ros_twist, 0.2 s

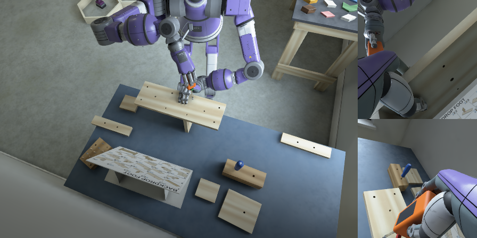R 443 7 368, 3 7 -100, 87 49 6, 35, tips 12 22 124, 22 71 125, 5 73 126, -13 73 122. L 462 -37 173, 97 -25 -3, 3 22 -98, 12, tips 15 -32 125, 21 -61 125, 3 -58 124, -12 -54 121. Base. Camera 1005 95 1194, -40 -12 -91, -12 99 -8

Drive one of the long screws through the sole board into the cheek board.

right_twist: {linear: {x: 0.000, y: 0.002, z: -0.025}, angular: {x: -0.02, y: 0.01, z: 0.00}}
right_gripper: {position: 0.020}
right_thumb: {thumb_x: 0.000, thumb_y: 0.000, thumb_z: 0.000}
right_index: {index_x: 0.000, index_y: 0.000, index_z: 0.000}
right_middle: {middle_x: 0.000, middle_y: 0.000, middle_z: 0.000}
right_ring: {ring_x: 0.000, ring_y: 0.000, ring_z: 0.000}
left_twist: {linear: {x: 0.000, y: 0.000, z: 0.000}, angular: {x: 0.00, y: 0.00, z: 0.00}}
left_gripper: {position: 0.000}
left_thumb: {thumb_x: 0.000, thumb_y: 0.000, thumb_z: 0.000}
left_index: {index_x: 0.000, index_y: 0.000, index_z: 0.000}
left_middle: {middle_x: 0.000, middle_y: 0.000, middle_z: 0.000}
left_ring: {ring_x: -0.001, ring_y: -0.004, ring_z: 0.006}
cmd_vel: {linear: {x: 0.000, y: 0.000}, angular: {z: 0.00}}
